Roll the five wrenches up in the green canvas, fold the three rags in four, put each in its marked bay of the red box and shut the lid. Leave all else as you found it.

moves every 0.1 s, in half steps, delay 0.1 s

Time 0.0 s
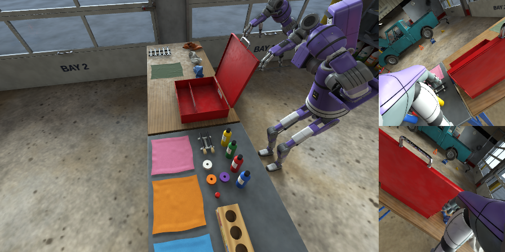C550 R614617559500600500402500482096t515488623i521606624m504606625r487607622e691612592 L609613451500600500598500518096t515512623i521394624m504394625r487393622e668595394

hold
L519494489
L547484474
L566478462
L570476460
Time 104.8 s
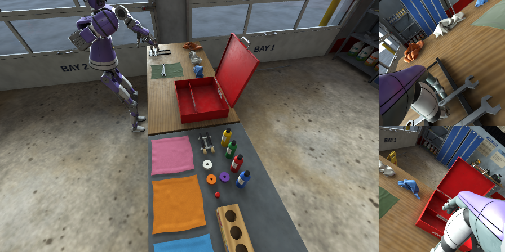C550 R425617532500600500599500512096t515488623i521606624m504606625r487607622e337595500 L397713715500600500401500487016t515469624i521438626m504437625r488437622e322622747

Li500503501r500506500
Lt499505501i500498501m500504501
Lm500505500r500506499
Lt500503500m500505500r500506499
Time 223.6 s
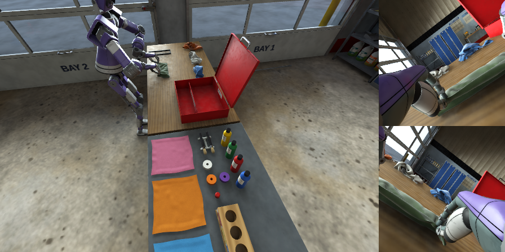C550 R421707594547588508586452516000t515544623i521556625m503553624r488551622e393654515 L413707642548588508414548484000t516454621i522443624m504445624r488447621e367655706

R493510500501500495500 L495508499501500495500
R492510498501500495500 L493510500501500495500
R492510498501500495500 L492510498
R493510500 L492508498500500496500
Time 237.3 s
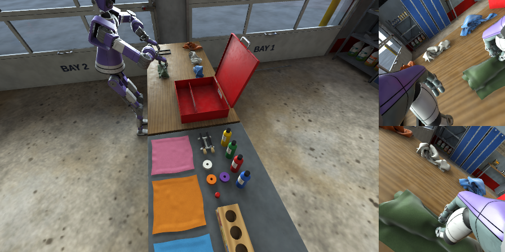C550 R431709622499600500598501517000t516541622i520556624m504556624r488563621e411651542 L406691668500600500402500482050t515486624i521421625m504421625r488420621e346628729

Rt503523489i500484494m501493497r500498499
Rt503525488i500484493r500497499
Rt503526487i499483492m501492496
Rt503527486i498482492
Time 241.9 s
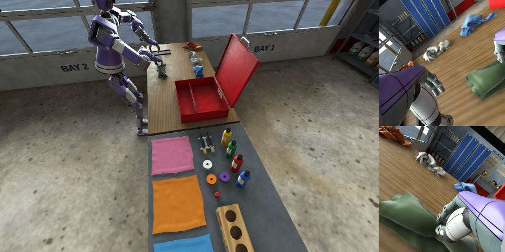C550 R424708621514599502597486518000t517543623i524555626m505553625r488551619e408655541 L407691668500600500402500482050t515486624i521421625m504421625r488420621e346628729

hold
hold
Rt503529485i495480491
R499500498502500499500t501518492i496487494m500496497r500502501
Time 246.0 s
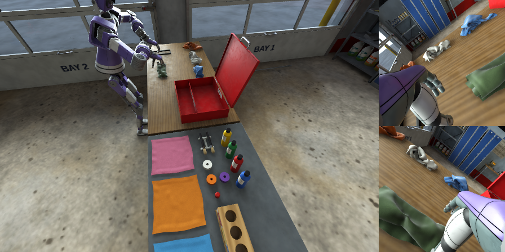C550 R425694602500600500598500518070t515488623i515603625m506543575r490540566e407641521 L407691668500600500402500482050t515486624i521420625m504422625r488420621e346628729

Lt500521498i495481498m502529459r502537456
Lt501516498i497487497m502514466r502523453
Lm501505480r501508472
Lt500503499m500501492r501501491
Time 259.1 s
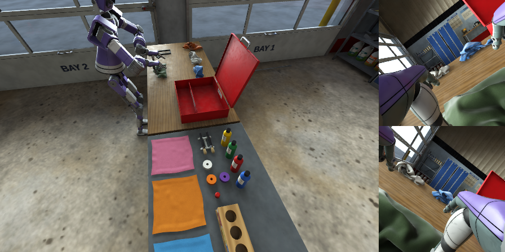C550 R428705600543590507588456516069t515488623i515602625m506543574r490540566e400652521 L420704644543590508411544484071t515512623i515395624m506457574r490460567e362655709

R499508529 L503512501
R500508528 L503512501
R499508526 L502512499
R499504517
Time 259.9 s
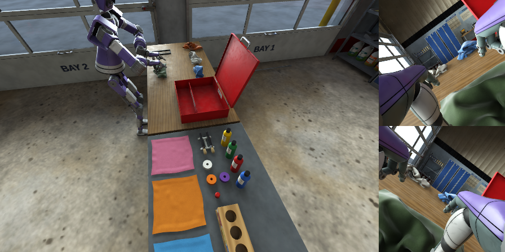C550 R427707609543590509588456517069t515488623i515602625m506543574r490540566e401656528 L421707644543590505411543485071t515512623i515395624m506457574r490460567e361656710

R502506503497506502500 L502506499506492499500
R502506503497508502500 L501508497
R499504503496510500500 L500508496506492499500
R496502500 L495504496
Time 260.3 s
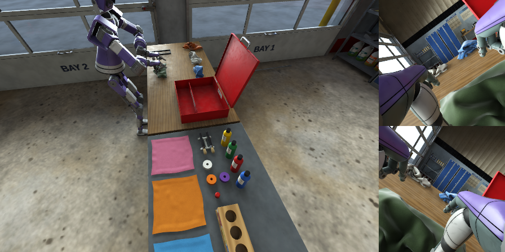C550 R428708609543590510588456517070t515488623i515602625m506543574r490540566e401656528 L421708644543590506411543485071t515512623i515395624m506457574r490460567e361656709

R490502499 L491502496
R488502496 L488502496
R485502495t500497499e501508513 L486502497
R485502495 L486504497
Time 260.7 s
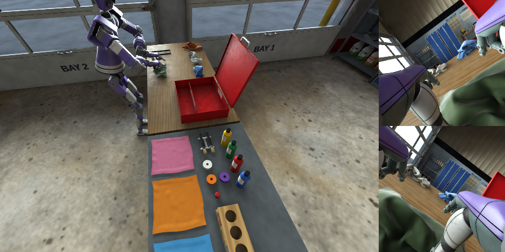C550 R426708608543590509588456517067t515490624i515602625m506543574r490540566e400657528 L419709644543590506411543485071t515512623i515395624m506457574r490460567e360657709

R485502495t500495499 L486504497t501500500e507512484
R485502495 L486502497t501501500
R485502495t500495498 L487502498t501502499
R485500495t501495499 L487504498
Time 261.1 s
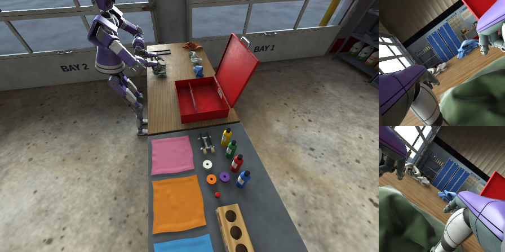C550 R423709607543590508588456516068t515489623i515602625m506543574r490540566e400657528 L416709644543590507411543484070t515511623i515395624m506457574r490460567e360657709

R484500493 L487504498
R486502492 L487502498
R484502493 L485504498t500502499
R484502493 L485504498t500500499
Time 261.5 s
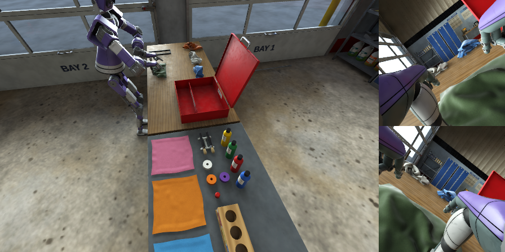C550 R420708605543590507589456516070t515488623i515602625m506543574r490540566e398658527 L414709644543590508411544484069t516510623i515395624m506457574r490460567e359658708

R487502494 L486502499t500499500
R492502495 Lt500499501
hold
Rt499498499 L500502500
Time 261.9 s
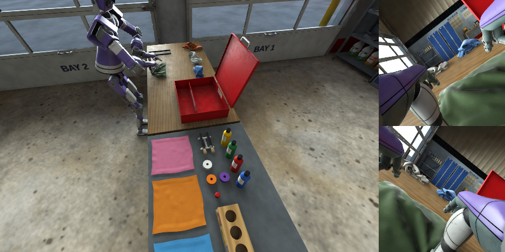C550 R418708604543590507589457515071t516487623i515602625m506543574r490540566e397659527 L411709643543590509412544483067t516508623i515395624m506457574r490460567e358659708

hold
R499500498
R504494491t498499500 L501494502t500501499
R509486483500500500500 L501486502
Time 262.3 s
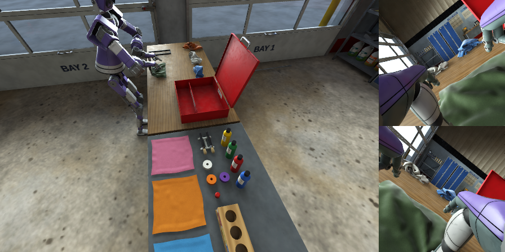C550 R417708604543590506589457515072t516486622i515602625m506543574r490540566e397659527 L411709643543590509412544483066t516507624i515395624m506457574r490460567e358659708

R511480479t500502501e505476478 L503480501500500500500t500503500
R511480479 L501480502t499504500
R511480479500498500500t501502501 L501480502
R511480479 L501482502e508490505
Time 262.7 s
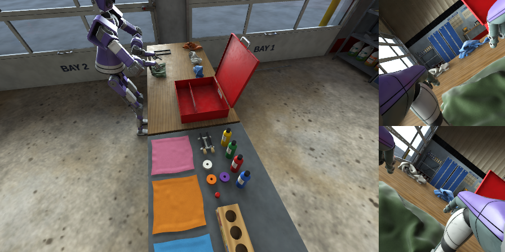C550 R419705600543590507589457515071t515487623i515602625m506543574r490540566e398655522 L411705644543590509412544483070t515511623i515395624m506457574r490460567e358658709

R506488487 L500488500t500501500
L500496500
R500500500
hold
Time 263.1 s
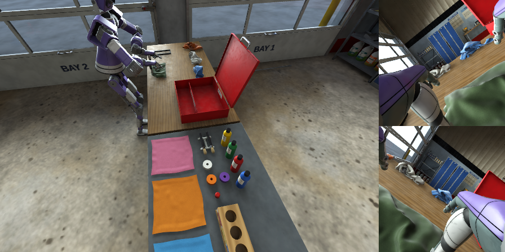C550 R421702597542590507589457516070t515488623i515602625m506543574r490540566e398652519 L411702644543590509412544483072t515513623i515395624m506457574r490460567e359657709

R502500499
R506506499
R510512501
R514516503502500499500
R514516503
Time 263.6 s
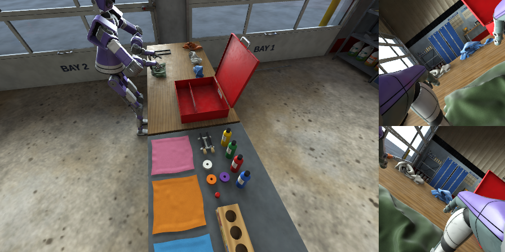C550 R422703597542590507589457516070t515488623i515602625m506543574r490540566e398652519 L411702644543590509412544483072t515513623i515395624m506457574r490460567e359657709

R513514502
R513514502500498500500
R508512502
R503510501
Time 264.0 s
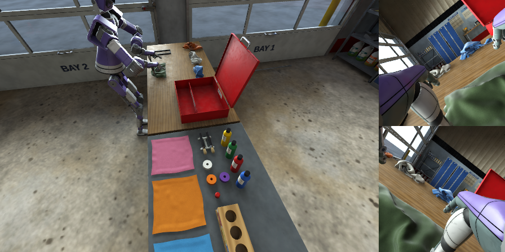C550 R425707598543590508589456516070t515488623i515602625m506543574r490540566e398652519 L411702644543590509412544483072t515513623i515395624m506457574r490460567e359657709

R500508500
R499506498
R495504496
R491502494e502498499
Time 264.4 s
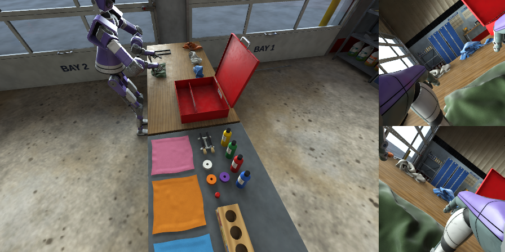C550 R426708598543590508589456516070t515488623i515602625m506543574r490540566e397653519 L411702644543590509412544483072t515513623i515395624m506457574r490460567e359657709

R490502492
R490502492
R489502490
R489502493
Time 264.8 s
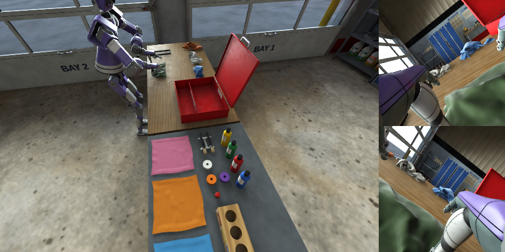C550 R424708596543590508589456516069t515489623i515602625m506543574r490540566e397652518 L411702644543590509412544483072t515513623i515395624m506457574r490460567e359657709

R489502493t499498499
R489502493
R489502490
R489502490
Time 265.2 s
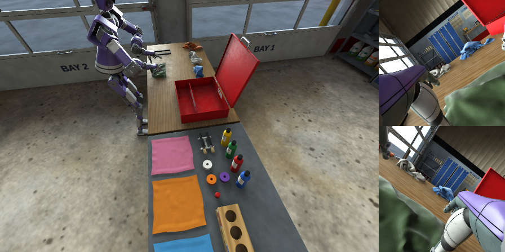C550 R421709595543590508589457516069t515488623i515602625m506543574r490540566e396653517 L411702644543590509412544483072t515513623i515395624m506457574r490460567e359657709

R490502492
R490502495t500498499
R492502495
hold
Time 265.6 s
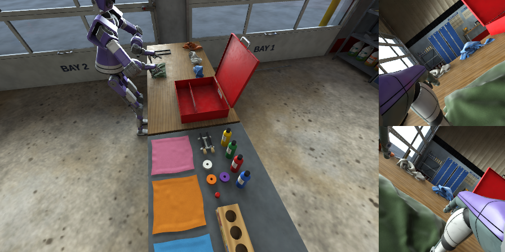C550 R419709593543590508589457516069t515488623i515602625m506543574r490540566e394653515 L411702644543590509412544483072t515513623i515395624m506457574r490460567e359657709

hold
R502488499t500501500i500501500 L506492499496502509500t500499500i499500500
R503476501i500502500 L512484497494502518500t500497501i500501500
R505468501e509488499 L514482496495502519500t500498501
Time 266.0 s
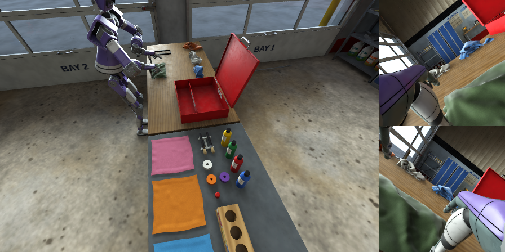C550 R419708592543590508589457516070t515487622i515602625m506543574r490540566e394652515 L412702644540591508410541483071t515513623i515395624m506457574r490460567e360656710

R507470503t500502501i500499500e512486500 L514484496495502519500t500498501i500502501
R513476511503500512500i499500500 L516486492490502518500
R521482520508498525500t500503501i500499500 L521490488485502518500t500498501i500502501
R524486525509496530500t500502501i500502500 L522494487483502518500
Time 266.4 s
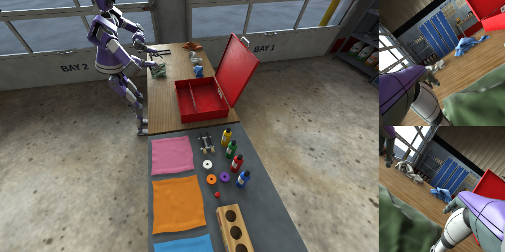C550 R420702594540591508590460516067t515490623i515600626m506543574r490540566e396649514 L414698642527596502405527483067t515510624i515397625m506457574r490460567e363652711

R525486527510496532500t500502501 L522494487482502516500
R524486525510498532500i500499500 L522494487483502518500t500495501i500506501r500500499
R524486525510498532500t500502500i500498500 L522494487483504518500t500498500i500502500e515478505
R524486525510496532500t500503501i500498501 L522494487482504516500t500496501i500503501e515478505
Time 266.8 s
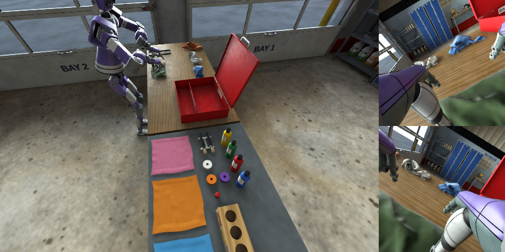C550 R425699600517597516597481516064t515493625i515599626m506543574r490540566e400642514 L419697639514598489402512482064t515507624i515400626m506457574r490460566e366649712

R522486524508496528500t500512502i500491501m500500497r500500498e520466506 L522494489483502515500t500488502i500510502m500500497r500499498e511484503
R514490515506498517500t500501500i500504499m501500500r501500500 L514494492490500511500t500501500i500501500m500499500r500500501
Rt500508501i500495501m500500499r500500499 Lt500498500i500505500m500500499r500500499
Rt500494498i500507498m500500501r500500501 Lt500493501i500509501m500500497r500500497
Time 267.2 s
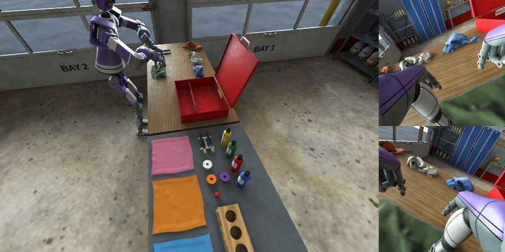C550 R428696605498598521598499518053t515501626i515593627m506543573r490540565e405636515 L423696636503598478402500482051t515499626i515408627m506456573r490460565e368645713

R499500498500500500500i500504499m500500501 Lt500504499i500494499m500500501r500500501
Lr500500502
R501504502i500501500 L500504500t500508498i500491498m500500503
R502518503i500499500 L503518498t499500500i500502500
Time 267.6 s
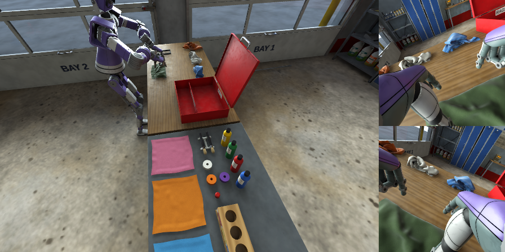C550 R428696604497598521598499518061t515495624i515600626m506543574r490540566e404636515 L423696636503598478402499482057t515502626i515403626m506456573r490460565e368645713

R501534506t500501500 L505534497t500500499i500501500
R501542509501500502500t500504501 L505542497t500498500i500502500
R501542509t500509501i500495501m500500498r500500498 L505542497501500497500t500493501i500507501m500500497r500500498
R501542509t500502500i500499500m500501500r500499500 L504544495t500499500i500501500m501500500r501500500
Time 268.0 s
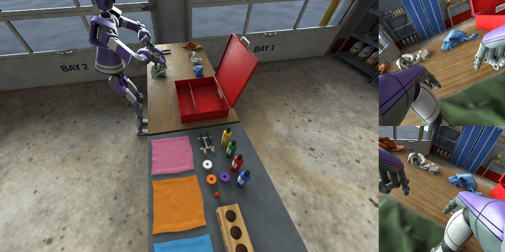C550 R428701605497598521598500518060t515495624i515598626m506543574r490540566e404640517 L423701635503598478402499482058t515503625i515404626m506456574r490460566e368648711

R501538506t500504501i500496501m500500499r500500499e501514513 L504540495t500502499i500497499m500500501r500500501
R500528504500500500500t500495499i500502499m500500501r500500501 L503530498r500500501
R501518502 L502518499
R500514500t500496499 L499512498
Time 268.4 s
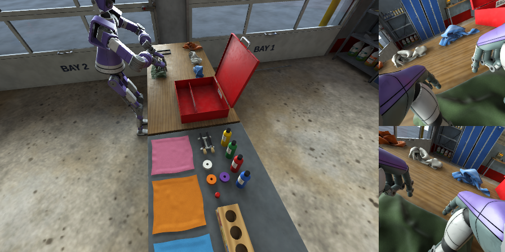C550 R429711607496598522598500518054t515500625i515595626m506544573r490540565e404643519 L425711634504598478402500483058t515503624i515404625m506456574r490460566e367652709

R500512500 L500512500
R500512500 L500512500
R500512500 L500512500e503500498
hold
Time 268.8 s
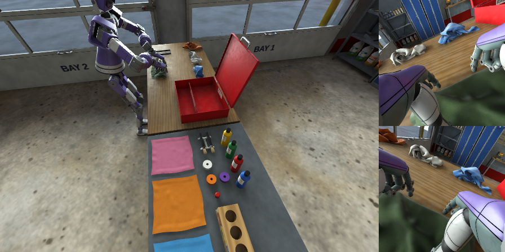C550 R429713607496598522598500518059t515496624i515597625m506544574r490540566e403645520 L425713634504598478402500483059t515504624i515403625m506456574r490460566e366653708

R500502500
hold
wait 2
R500502500 L500502500
hold
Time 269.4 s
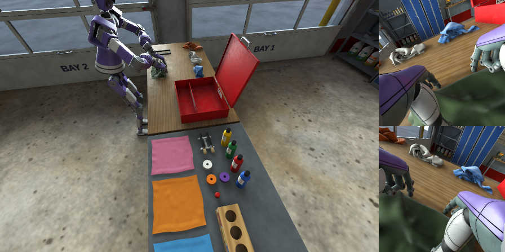C550 R429714607496598522598500518059t515496624i515597625m506544574r490540566e403645520 L425714634504598478402500482059t515504624i515403625m506456574r490460566e367653708

R500504500 L500502500
Rt500504501i500498501 L502502499t500496501i500504501
R500504500t500509501i500492501m500500499r500500499 L502504499t500491501i500508501m500500498r500500498
Rt500516501i500485501m500500497r500500497 Lt500498500i500502500m501500500r500501500
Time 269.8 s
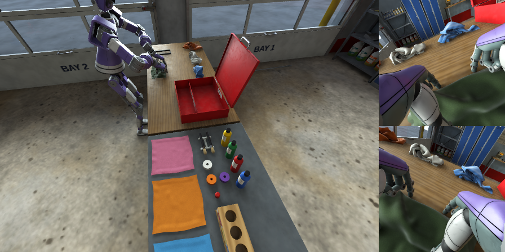C550 R429715607496598522598500518058t515497624i515597626m506544574r490540566e403645520 L425715634504598478402500483057t515503624i515405626m506456574r490460566e367653708

R500504500t501520501i501482501 Lt500493501i500503501m500500499r500500499
R500504500t500518500i501484500m500500497r500500497 L500502500t500487501i500510501m500500497r500499498
Rt500512500i501490500m500500497r500500497 Lt500480500i501517500r500500497
R501504497t500509499i500494499m500500497 Lt500483500m500500497r500500497
